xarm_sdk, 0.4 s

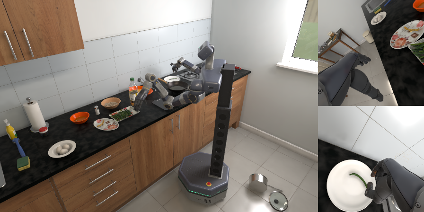R 514 -665 98, 12 -9 -99, 64 -76 15, 7, tips 17 31 106, 18 63 108, 7 43 75, -10 40 66, -22 39 60. L 497 313 191, 2 -2 -100, -36 -93 1, 96, tips 15 12 123, 21 -106 124, 4 -106 125, -13 -107 122, -28 -104 102. Base. Camera -158 1557 982, 32 -81 -50, -94 -35 -4
right.set_servo_cartesian([514.0, -665.5, 97.8, 171.6, -1.9, 40.3])
right.set_gripper_position(65)
right.move_thumb(17.5, 30.8, 105.9)
right.move_index(17.9, 62.8, 107.7)
right.move_middle(6.7, 43.3, 74.5)
right.move_ring(-10.0, 40.4, 66.0)
right.move_little(-21.7, 39.1, 59.5)
left.set_servo_cartesian([497.0, 312.7, 190.6, 179.2, -1.4, -21.3])
left.set_gripper_position(850)
left.move_thumb(15.0, 12.0, 123.1)
left.move_index(21.1, -105.7, 124.2)
left.move_middle(4.0, -106.2, 125.3)
left.move_ring(-12.6, -106.9, 121.5)
left.move_little(-28.2, -104.4, 102.2)
base.move(0.0, 0.0, 0.0)

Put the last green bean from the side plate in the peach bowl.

right.set_servo_cartesian([510.4, -697.2, 72.2, 180.1, -0.1, 37.4])
right.set_gripper_position(66)
right.move_thumb(17.5, 30.6, 105.9)
right.move_index(17.8, 62.6, 107.7)
right.move_middle(6.6, 43.4, 74.7)
right.move_little(-21.5, 39.0, 59.5)
left.set_servo_cartesian([496.9, 312.9, 190.6, 179.2, -1.5, -21.3])
